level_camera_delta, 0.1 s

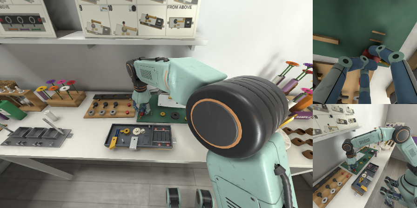R -73 444 391, 0 100 0, -32 0 -95, 18, tips 0 17 126, 15 8 148, -15 8 148. Base. Head 3 45. Camera 468, 0 71 70, 100 0 0

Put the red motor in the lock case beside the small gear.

R500497500500500500485t500500500i484500494m516500494 B500500500
